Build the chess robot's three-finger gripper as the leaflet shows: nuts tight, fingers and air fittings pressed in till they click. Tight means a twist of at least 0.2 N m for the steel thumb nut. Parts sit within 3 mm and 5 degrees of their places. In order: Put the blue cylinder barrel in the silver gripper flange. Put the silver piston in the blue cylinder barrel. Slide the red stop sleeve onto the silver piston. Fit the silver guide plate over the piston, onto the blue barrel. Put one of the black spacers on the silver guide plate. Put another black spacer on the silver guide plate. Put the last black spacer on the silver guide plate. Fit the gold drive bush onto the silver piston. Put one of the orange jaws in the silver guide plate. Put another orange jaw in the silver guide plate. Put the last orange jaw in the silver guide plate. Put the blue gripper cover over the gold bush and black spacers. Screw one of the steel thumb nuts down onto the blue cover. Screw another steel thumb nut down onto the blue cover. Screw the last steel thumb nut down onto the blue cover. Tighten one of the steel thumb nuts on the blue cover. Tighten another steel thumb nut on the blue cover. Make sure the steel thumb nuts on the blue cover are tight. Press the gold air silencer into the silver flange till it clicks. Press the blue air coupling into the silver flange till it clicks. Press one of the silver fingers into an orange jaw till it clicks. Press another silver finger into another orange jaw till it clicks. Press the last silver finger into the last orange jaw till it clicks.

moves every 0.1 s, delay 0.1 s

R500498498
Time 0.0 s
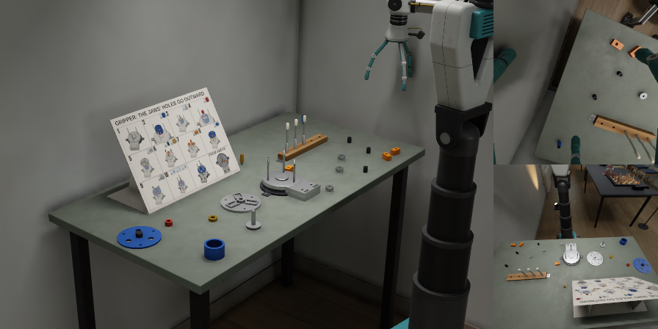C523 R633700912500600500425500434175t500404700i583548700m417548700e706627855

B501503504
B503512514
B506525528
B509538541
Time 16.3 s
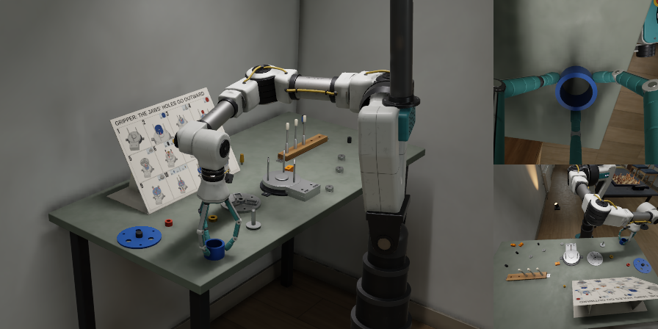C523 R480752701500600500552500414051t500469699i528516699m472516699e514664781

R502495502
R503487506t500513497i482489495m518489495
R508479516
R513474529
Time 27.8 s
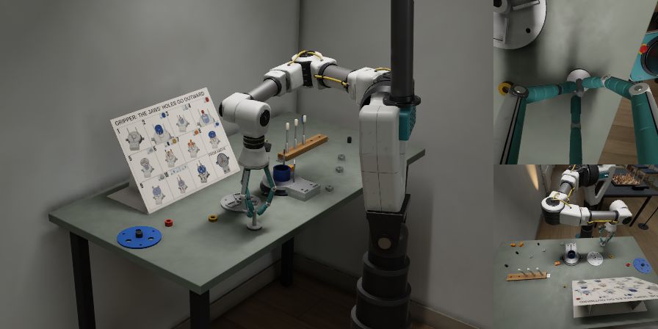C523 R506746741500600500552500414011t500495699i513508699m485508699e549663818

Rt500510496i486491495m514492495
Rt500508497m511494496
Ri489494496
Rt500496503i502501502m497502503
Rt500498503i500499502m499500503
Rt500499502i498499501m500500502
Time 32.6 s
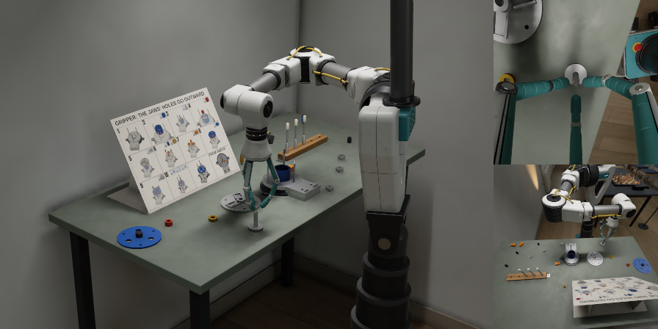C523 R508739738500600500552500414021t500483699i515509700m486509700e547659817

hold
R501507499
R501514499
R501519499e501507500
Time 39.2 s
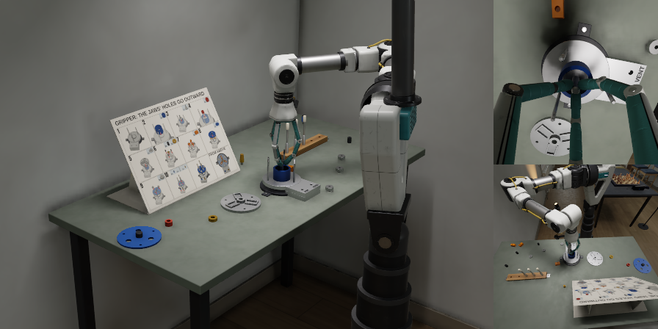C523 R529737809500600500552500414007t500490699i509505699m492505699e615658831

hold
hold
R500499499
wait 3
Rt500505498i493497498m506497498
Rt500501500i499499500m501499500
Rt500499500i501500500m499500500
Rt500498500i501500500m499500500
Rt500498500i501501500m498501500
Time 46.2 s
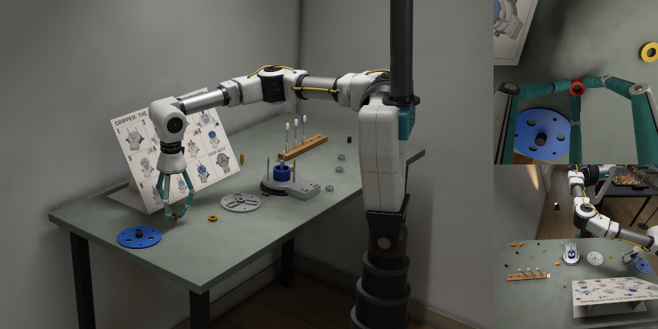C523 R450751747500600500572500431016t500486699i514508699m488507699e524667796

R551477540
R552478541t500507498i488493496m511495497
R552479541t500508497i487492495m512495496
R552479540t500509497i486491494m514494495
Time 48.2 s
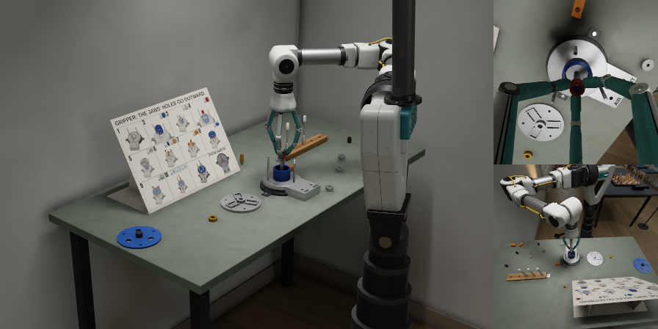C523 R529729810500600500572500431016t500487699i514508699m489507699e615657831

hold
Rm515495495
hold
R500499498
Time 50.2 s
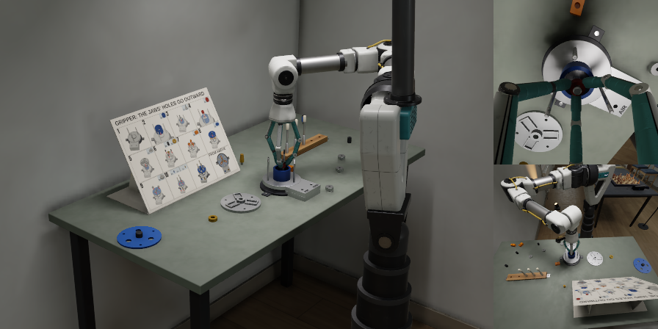C523 R529738810500600500572500431016t500487699i514509699m489507699e615658831

R501505499
hold
Ri485491494m514495494
R500500498
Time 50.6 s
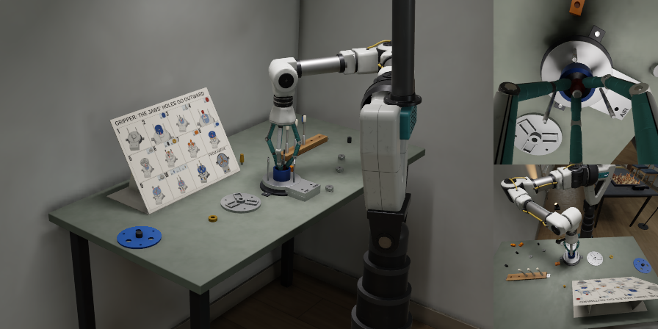C523 R529740810500600500572500431016t500487699i514509699m489507699e615658831

hold
hold
hold
R501498499t500505499i491495497m508497498
Rt500501500i498499500m501499500
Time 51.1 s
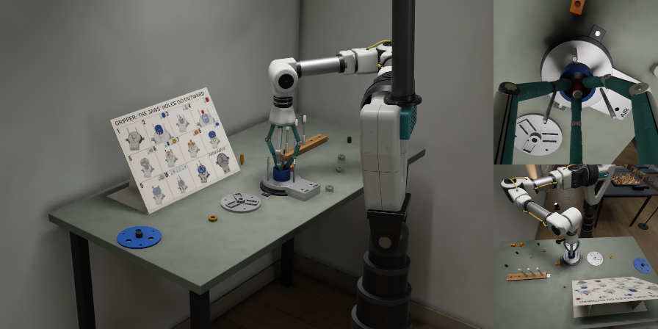C523 R529740810500600500572500431016t500487699i514508699m489507698e615658831

Rt500499500i501500500m499500500
Rt500499500i501501500m499501500
Rt500498499i502501499m499501499
Rt500498500i502501500m498501500
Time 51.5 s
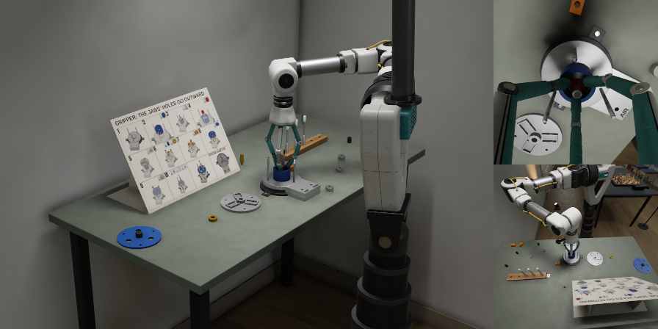C523 R529740810500600500572500431020t500485699i516509700m487508699e615658831

Rt500494500i504502500m495503500
Rt500494501i503502500m495503501
Rm496502501
Rt500495501m496501501
R500496499t500494501m496502501
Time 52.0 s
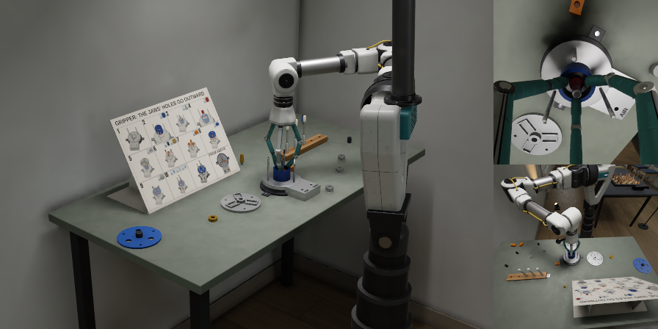C523 R529740810500600500572500431027t500481699i519511699m483510699e615658831

R500486499t500493501i502501501m495502501
R497473496500501500500
R492459490500503500500t500501500i500500501m499500500
R483457481500508500500i499499500m501500500
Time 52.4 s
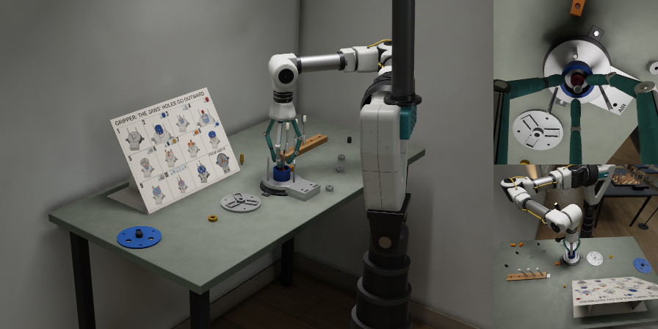C523 R529734809500600500572500431036t500474700i521512700m479512700e615658831

R471469469500514500500e462494504
R461487459500520500500t500501500
R455502453500524500500
R454512451500526500500
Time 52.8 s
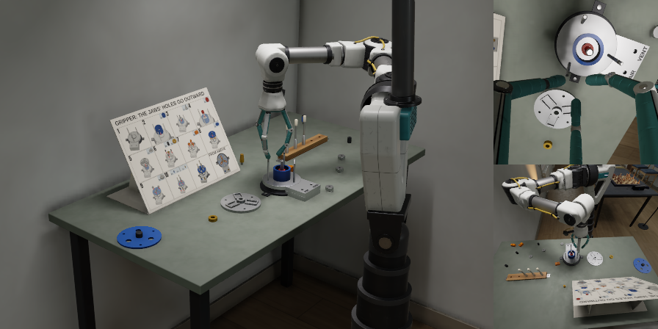C523 R518725799500600500559500419033t500477700i520511700m480512700e603656832

R455518451500526500500
R459526455500523500500
R465536462500518500500
R475542472500513501500
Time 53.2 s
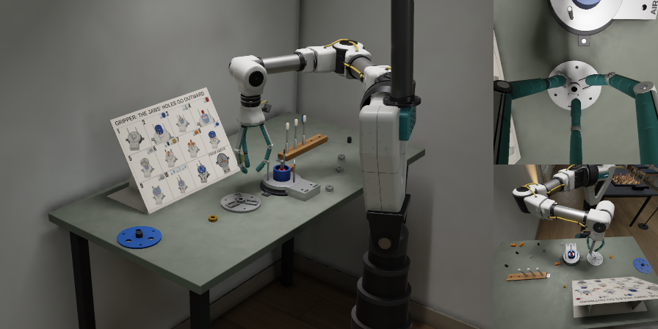C523 R503733784501600500533500406033t500477699i520511700m480512700e580657830

R486542483e482514494
R494533492
R498519496500501501500
hold
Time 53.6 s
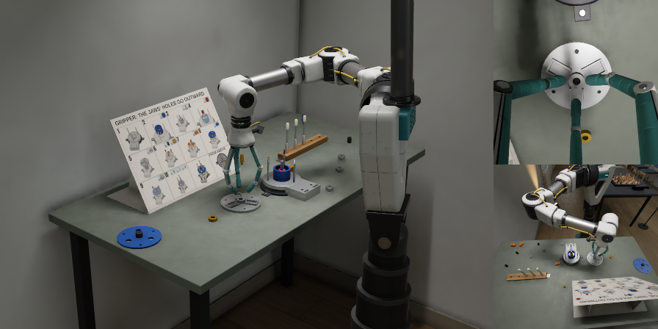C523 R497746778500600500525500403033t500477699i520511700m480512700e570662828

hold
hold
hold
R501506499t500498500i502501500m498501500
R501512499
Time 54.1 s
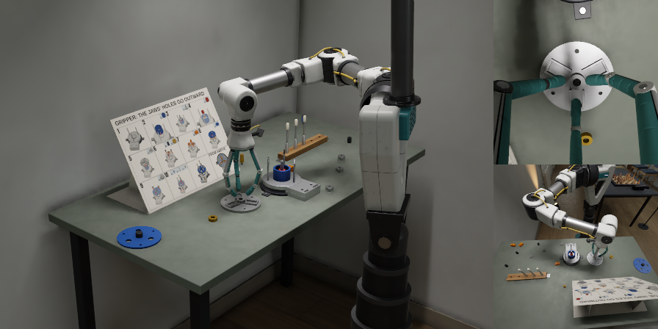C523 R497747778500600500525500403033t500477699i520511700m480512700e570663828

R501517499
R501515499
R501510499500500500500
hold
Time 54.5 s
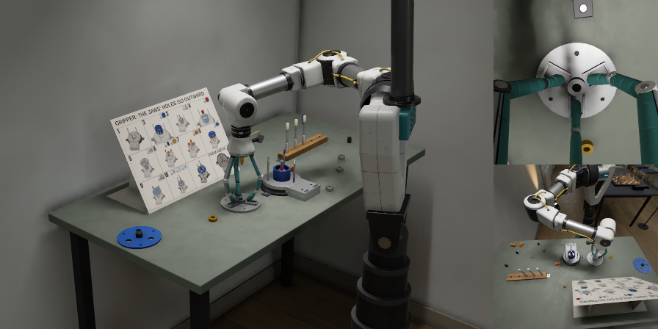C523 R497753778500600500525500403037t500475700i522512700m478513700e569665827

hold
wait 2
Rt500506500i495497500m505497500
Rt500511500m510494500
Rt500505500i495497500m505497500
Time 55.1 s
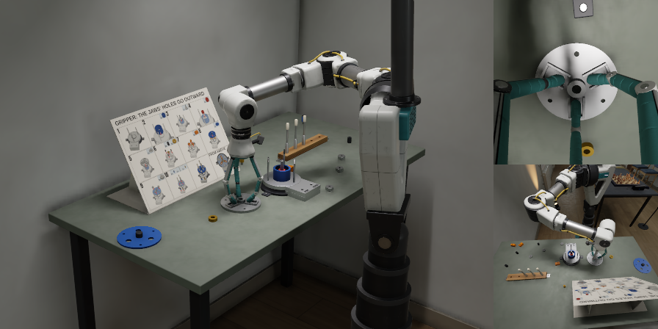C523 R497754778500600500525500403035t500477700i521512700m479512700e569665827

Rt500505500i495497500
Rt500504499i494497498m506496498
Rt500511496i486492494m515491494
Rt500514494i482490492m520488492
Rt500513495i483490493m519489492
R500492498m519491493
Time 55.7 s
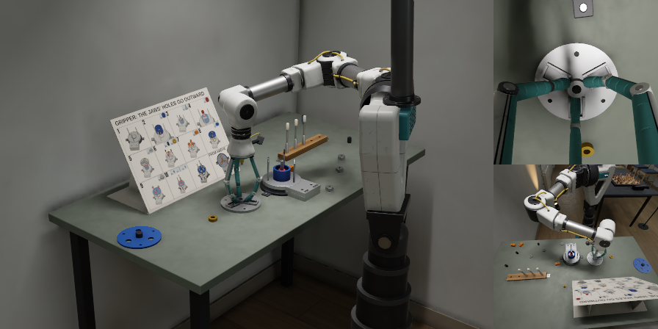C523 R497754778500600500525500403020t500485699i515509699m484508699e569665827

R500482498
R501467499
R503452502500499500500
R508441508500496500500t500514496i480488492m520489492
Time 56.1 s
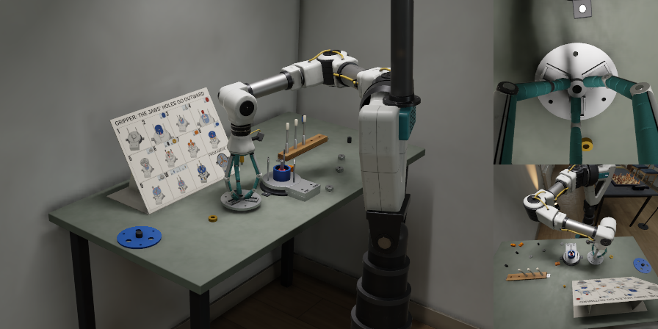C523 R497749778500600500525500403020t500485698i515509699m485509699e570664828

R516438515500492500500t500516495i478487491m523488491
R526444524500487500500t500518493i475486489m525486489e538480510
R535454533500481500500e550484511
R542466540500476500500t500517494m524487490
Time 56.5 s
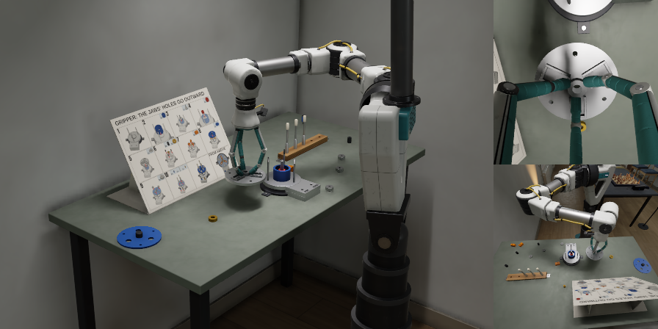C523 R501730783500600500532500405020t500486698i516508699m486509699e577657830

R546478545500472499500i476486489
R547486546500471499500
R547492545501472499500
R541499539501476500500
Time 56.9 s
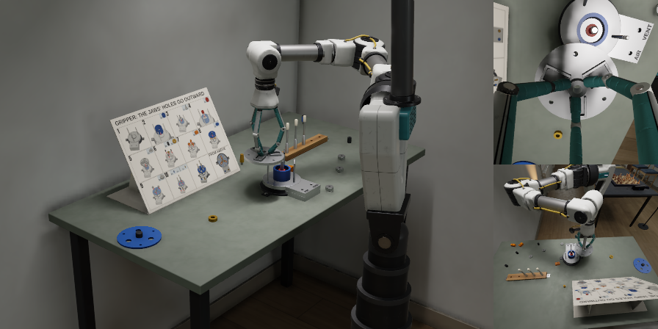C523 R516721798500600499559500419019t500486698i516509699m486509699e598655832

R531506530501483500500
R520508518500490499500
R509505508500495499500
hold
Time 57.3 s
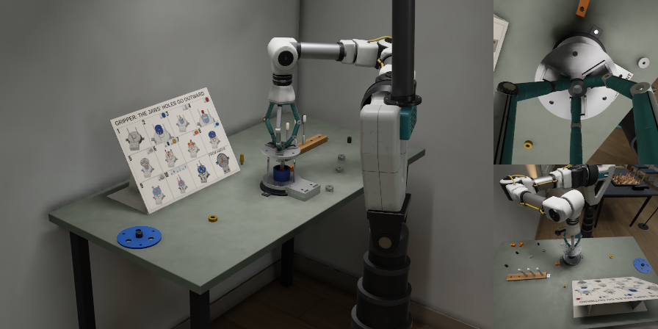C523 R528723809500600500576500435019t500486698i516509699m486509699e614656831

R501499499i475486489m525487489
hold
hold
R501498498501502500500
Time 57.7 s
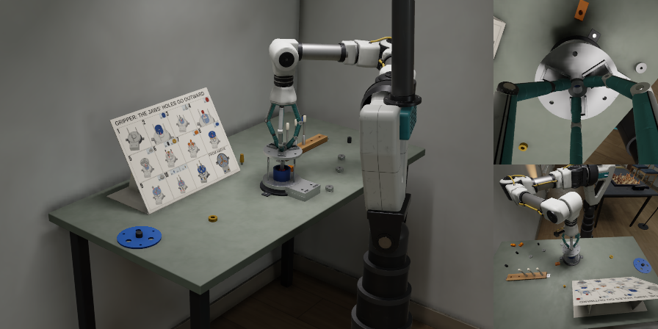C523 R529724810500600500577499436019t500486698i516509699m486509699e615656831

R500499498501506500500
R500501498500507500500
R500502498
R501504499
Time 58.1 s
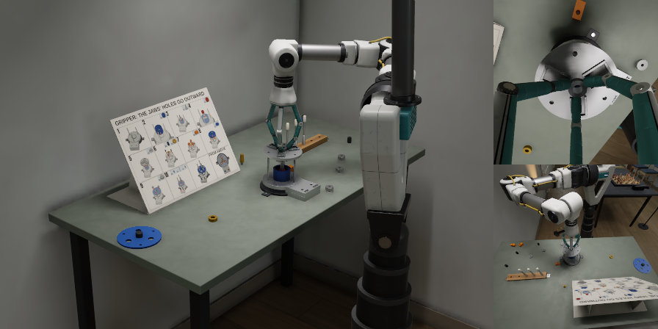C523 R529724810500600500573500432019t500486698i516509699m486509699e615656831

R501504499
R501504499
R500504499
R500505498m525488490
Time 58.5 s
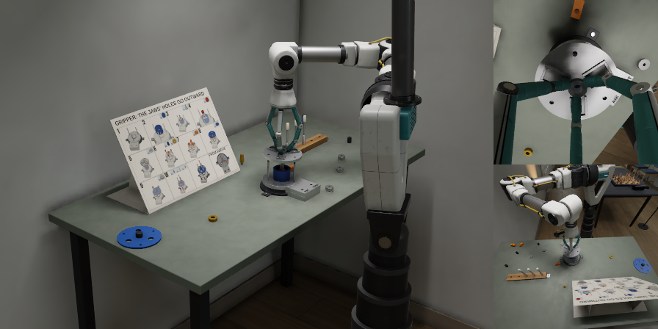C523 R529726810500600500573499431019t500486698i516509699m486509699e615656831

R501505498
R501504498
R501504499
R501504499
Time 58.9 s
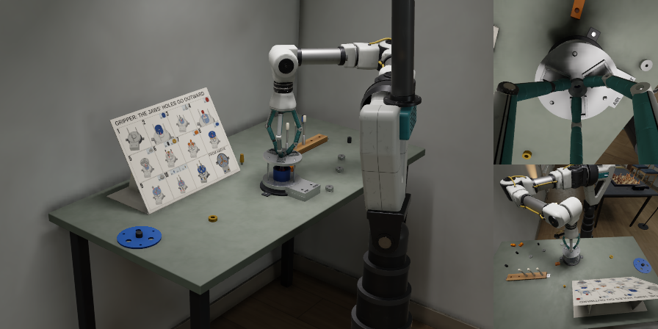C523 R529729810500600500573499431019t500486698i516509699m486509699e615657831

R500504499t501516495i474487489
R500504498
R501505498
R501506498
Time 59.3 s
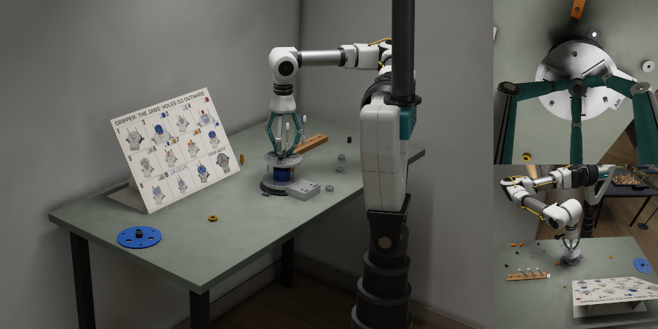C523 R529731810500600500573499431019t500486698i516509699m486509699e615657831

R501505499
R501504499
R500504499
R500504498
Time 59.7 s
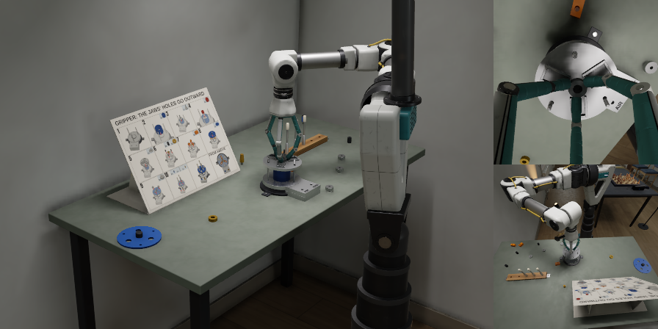C523 R529733810500600500573499431019t500486698i516509699m486509699e615657831

R501504498
R501505498
R501505499
R501505499
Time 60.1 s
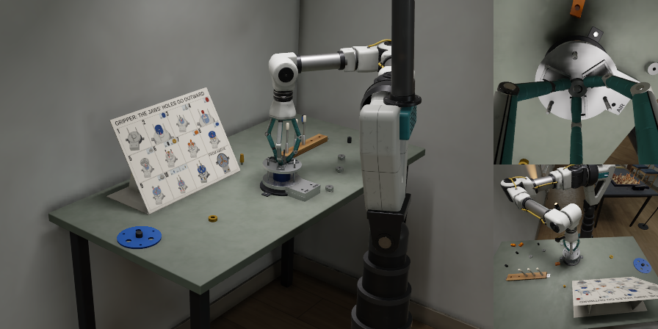C523 R529736810500600500573499431019t500486698i516509699m486509699e615658831

R500504499
R501503498
hold
hold
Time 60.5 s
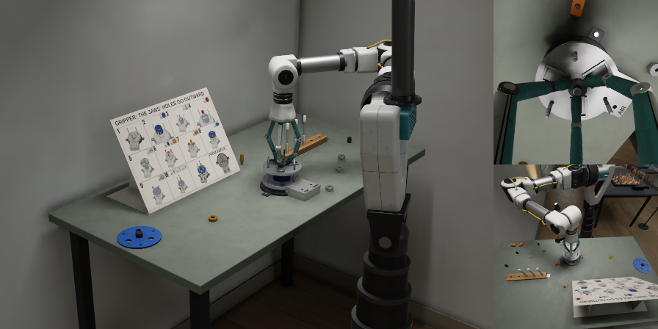C523 R529737810500600500573499431019t500486698i516509699m486509699e615658831

R500498499t501516495i473488489
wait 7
Rt501515495i474488489m524489490
Rt500507498i487494496m512495496
Rt500499500i500500501m500500501
Ri501500500m499500500
Rt500498500i501501500m499500500
Rt500498500i501501499m499501499
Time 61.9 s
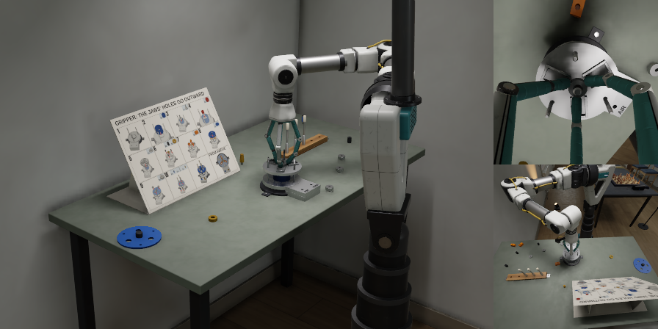C523 R529737810500600500573499431024t500484699i518510700m484510700e615658831

Rt500497500i502502500m498501500
Rt500493500i505503499m495503499
R501499499i503502500m495502500
Rt500495500
hold
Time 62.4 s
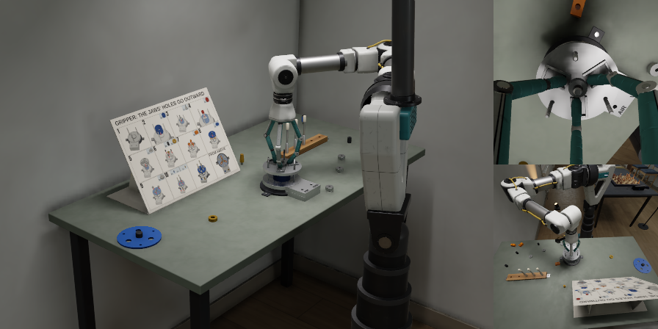C523 R529737810500600500573499431035t500477699i522513699m480513699e615658831

R501493498i499499500
R502484499
R509473502
R520464507
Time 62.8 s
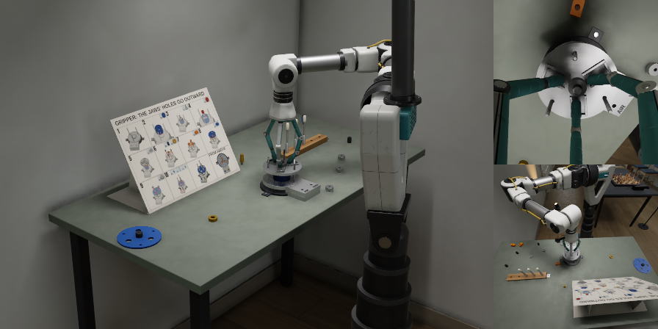C523 R529736810500600500573500431036t500475699i521512699m479513699e615658831

R535470514
R548485520
R557503524
R560513525
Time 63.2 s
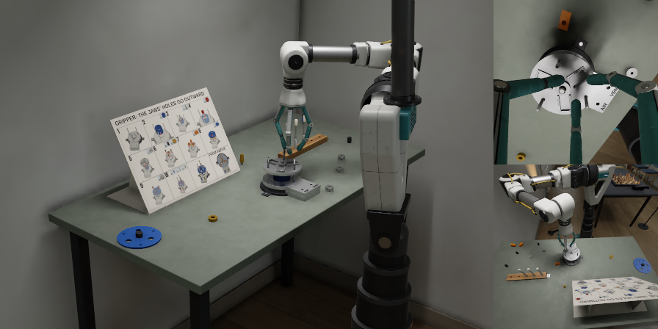C523 R539726814500600500573500431036t500475699i521512699m479513699e627656828

R561517525e566499471
R561518525
R560518525
R560518525
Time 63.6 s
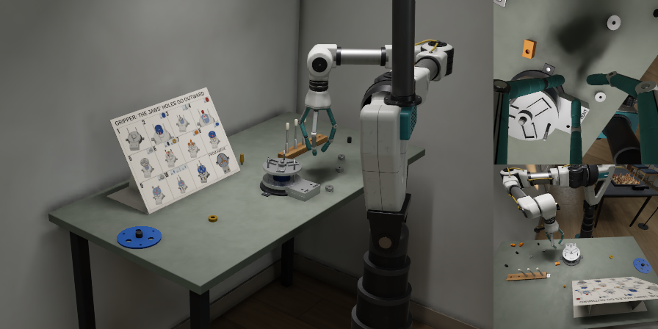C523 R560732823500600500573500431036t500475699i521512699m479513699e649655819

R560518526e547497464
R561519526e543498464
R559519525e538500465
R557519524e532499468
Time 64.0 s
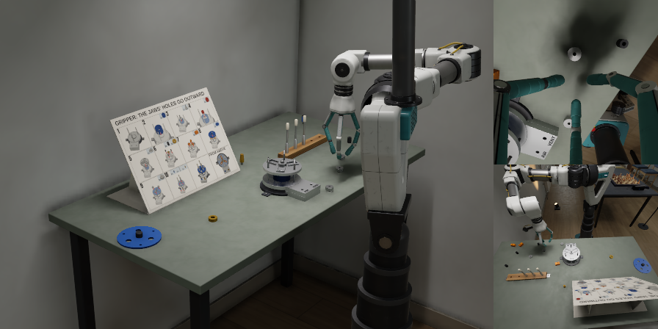C523 R580738832500600499573499431036t500475699i521512699m479513699e665654806

R550519520501500500500
R539518516
R525515510
hold
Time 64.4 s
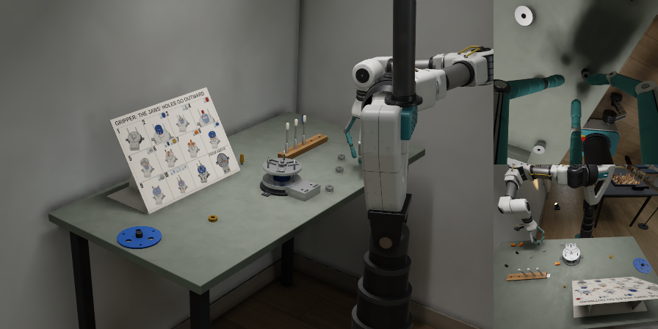C523 R598745839500600500573500431036t500475699i521512699m479513699e675654796

hold
hold
R500499499
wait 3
R499498499
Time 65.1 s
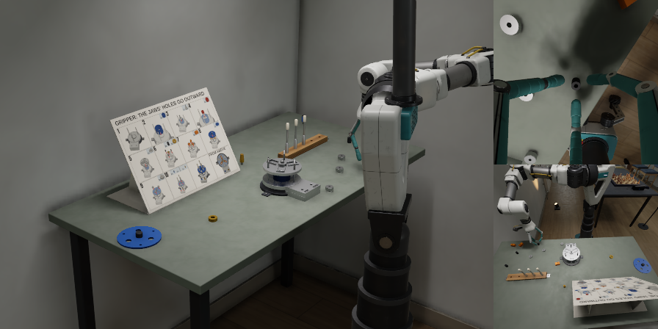C523 R601748841500600500573500431036t500475699i521512699m479513699e676654795

hold
hold
R499499499
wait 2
R500500499t500499500m500499500
R500506497t500504500i496498500m504497500
R500513496
R499517496i496498500m504498500e497506504
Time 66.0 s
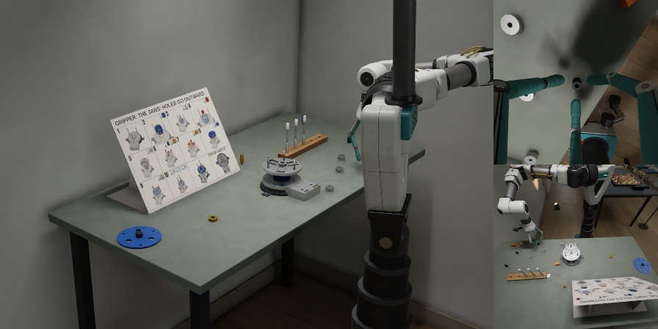C523 R601748841500600500573500431035t500476699i520512699m480512699e675654795

R499516497e497507504
R500511498t500505499i493496498m507496498
Rt500499500i499499500m501500500
Rt500503500i495497499m505497499
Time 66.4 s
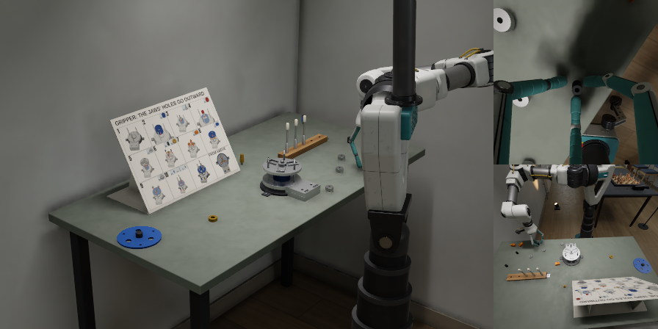C523 R601754840500600500573500431024t500480699i515509699m485509699e675655796

Rt500499501i503502501m497502501
hold
hold
Rt500504500i497498500m503498500
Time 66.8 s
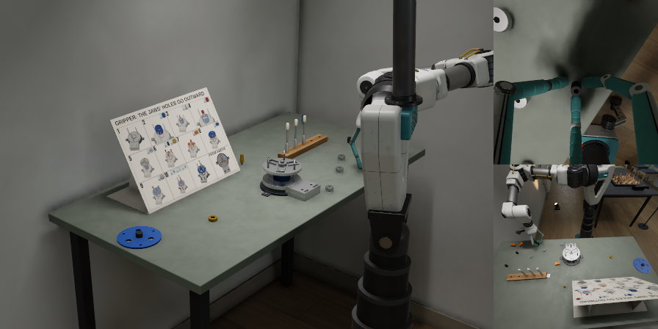C523 R601755840500600500573500431023t500481699i515509699m485509699e675655796

hold
Rt500505500i496498500
Rt500504500i496498500m503498500
Rt500504500m503498500
